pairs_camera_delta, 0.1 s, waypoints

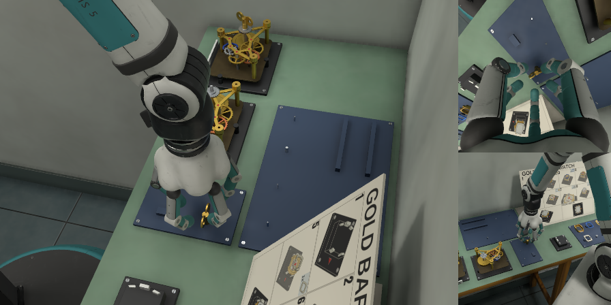R -44 78 777, 6 62 78, 97 16 -20, 45, tips 0 -31 147, 29 -9 147, 18 25 147, -18 25 147, -29 -10 147. Base. Camera 711, -6 -62 -78

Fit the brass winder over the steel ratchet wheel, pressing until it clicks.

position x=+0 y=+1 z=+2 rotation rx=-0.1 ry=+0.1 rz=+0.2 grip=+1 thumb thumb_x=+0 thumb_y=+0 thumb_z=+0 index index_x=+0 index_y=+0 index_z=+0 middle middle_x=+1 middle_y=+0 middle_z=+0 ring ring_x=+0 ring_y=+0 ring_z=+0 little little_x=+0 little_y=+0 little_z=+0 | base forward=+0 left=+0 turn_left=+0.0
